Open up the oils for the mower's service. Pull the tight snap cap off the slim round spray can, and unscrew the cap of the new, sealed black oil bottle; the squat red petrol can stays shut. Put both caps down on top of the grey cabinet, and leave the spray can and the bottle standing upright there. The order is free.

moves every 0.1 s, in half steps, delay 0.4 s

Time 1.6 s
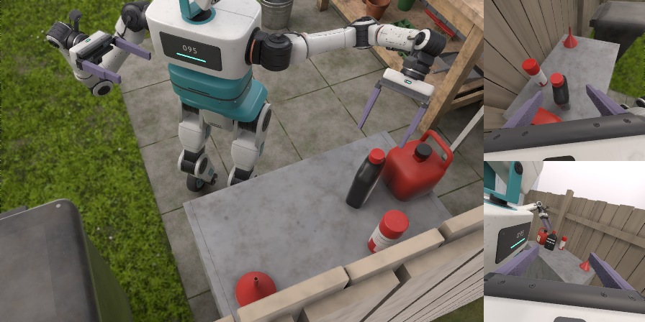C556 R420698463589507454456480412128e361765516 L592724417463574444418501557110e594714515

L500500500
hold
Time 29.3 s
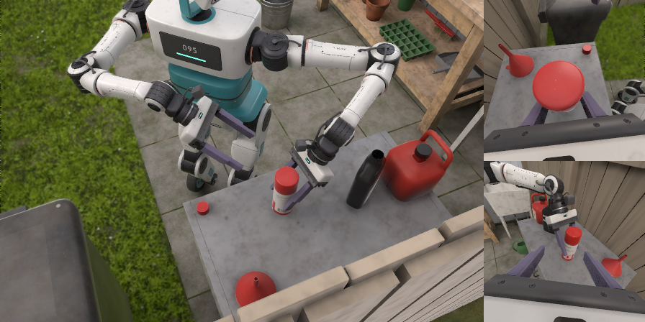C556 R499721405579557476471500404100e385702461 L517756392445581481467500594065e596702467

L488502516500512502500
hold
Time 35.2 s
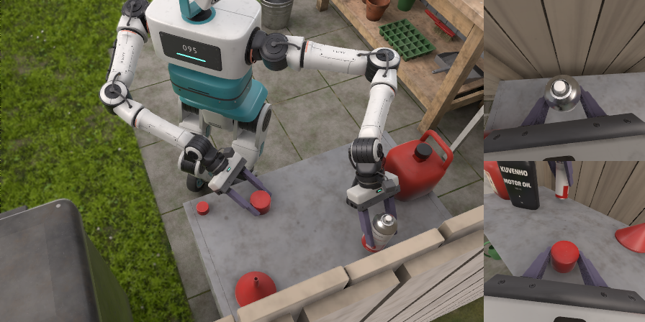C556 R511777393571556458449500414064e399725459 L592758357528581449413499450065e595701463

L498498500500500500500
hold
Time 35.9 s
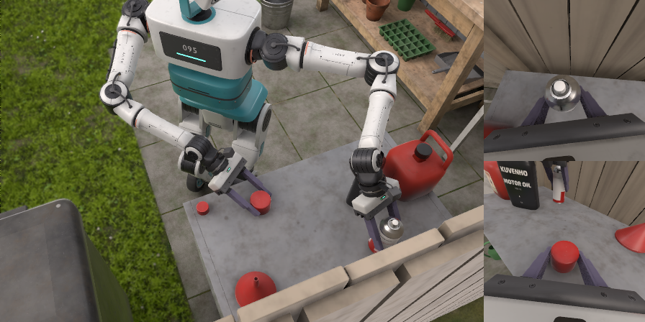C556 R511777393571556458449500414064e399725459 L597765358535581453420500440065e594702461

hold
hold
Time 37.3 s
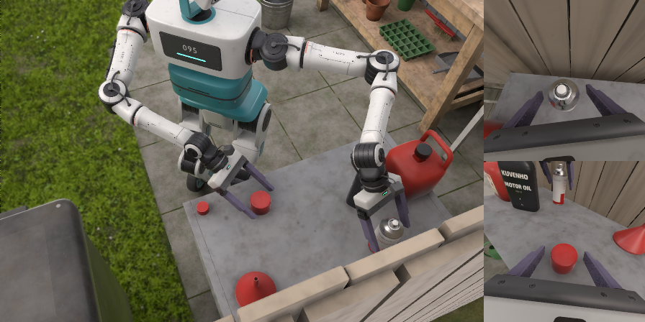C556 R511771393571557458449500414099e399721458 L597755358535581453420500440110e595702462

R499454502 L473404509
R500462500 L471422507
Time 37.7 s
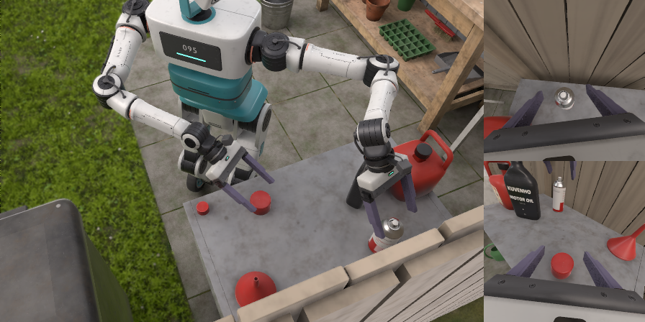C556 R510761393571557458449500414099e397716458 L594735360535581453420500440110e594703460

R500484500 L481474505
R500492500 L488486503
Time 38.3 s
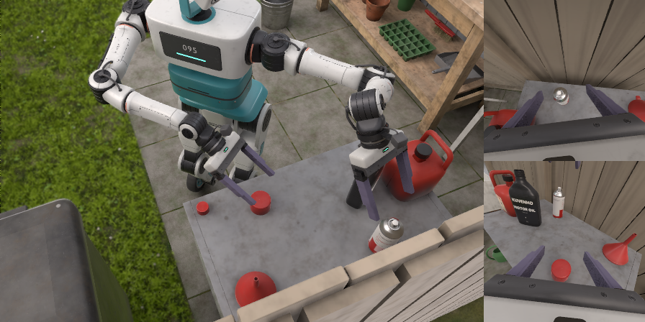C556 R510752393571557458449500414099e396711458 L586716362535581453420500440110e589705450

hold
hold
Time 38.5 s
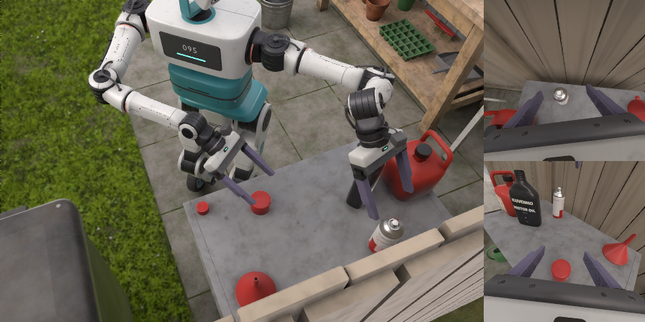C556 R510751393571557458449500414099e396710458 L586716362535581453420500440110e589705449

hold
hold
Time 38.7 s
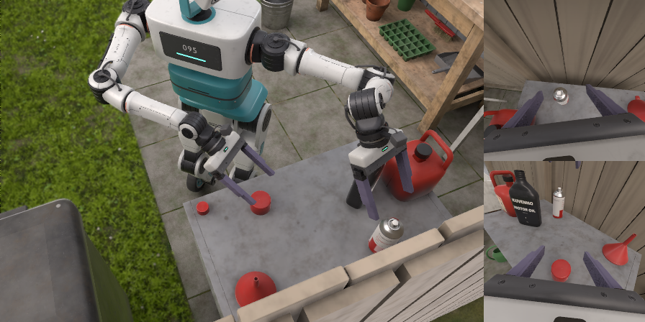C556 R510751393571557458449500414099e396710458 L586716362535581453420500440110e589705449

hold
hold
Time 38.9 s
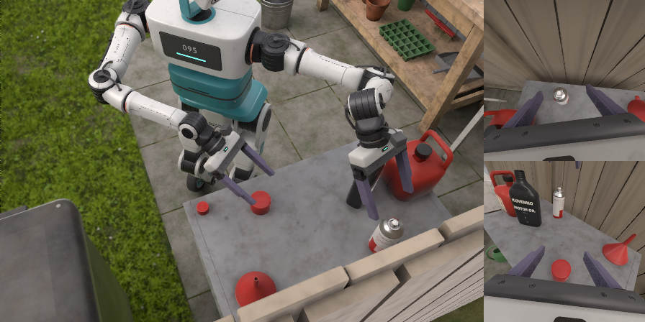C556 R510751393571557458449500414099e396710458 L586716362535581453420500440110e589705449

hold
hold
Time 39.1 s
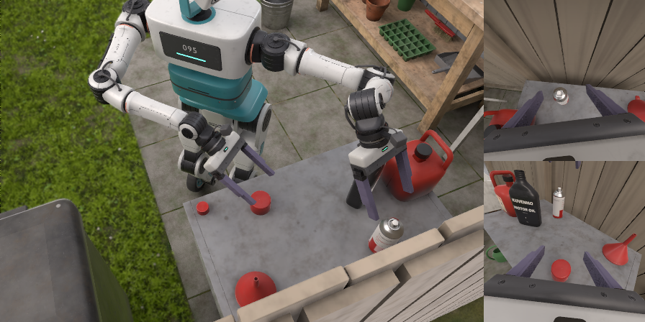C556 R510751393571557458449500414099e396710458 L586716362535581453420500440110e589705449

done
